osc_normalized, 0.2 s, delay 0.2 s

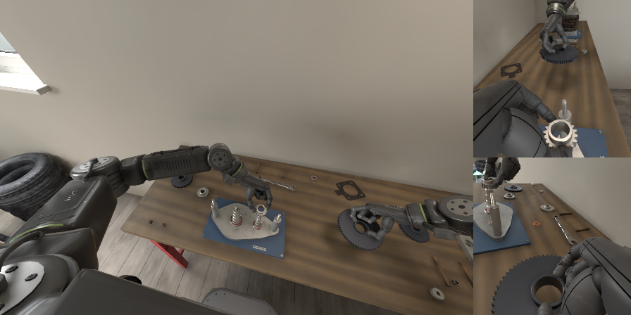R 401 -296 929, -38 37 -85, 71 71 -1, 19, tips 12 17 92, 14 60 93, 5 37 54, -8 33 49, -18 33 44. L 377 2 961, -51 -26 -82, -45 89 0, 17, tips 12 -18 104, 13 -59 105, 6 -38 53, -9 -36 47, -18 -35 43. Base. Camera 132 17 1426, 67 16 -72, 23 -97 0

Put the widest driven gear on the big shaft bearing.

[-0.044, 0.292, 0.075, 0.009, 0.015, 0.126, 0.89, 0.000, 0.000, 0.000, 0.000, 0.000, 0.000, 0.000, 0.000, 0.000, 0.000, 0.000, 0.000, 0.000, 0.000, 0.000, 0.000, 0.000, 0.000, 0.000, 0.000, 0.000, 0.93, 0.012, -0.001, 0.005, 0.000, 0.000, 0.000, 0.000, 0.000, 0.000, 0.000, 0.000, 0.000, 0.000, 0.000, 0.000, 0.000, 0.000, 0.000]
